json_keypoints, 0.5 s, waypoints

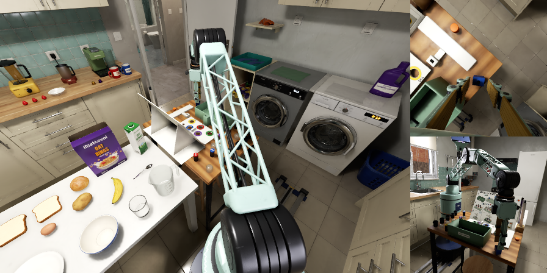R 898 -606 72, 0 0 -100, 57 -82 0, 56. Base. Camera 39 152 729, 52 -51 -69, -70 -71 0
{"arm": {"points": [898.2, -606.1, 191.8, 876.5, -575.0, 71.7, 919.6, -637.7, 71.8]}, "base": [0.0, 0.0, 0.000]}

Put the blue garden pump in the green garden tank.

{"arm": {"points": [897.9, -605.8, 163.2, 876.4, -574.8, 43.1, 919.4, -637.5, 43.3]}}
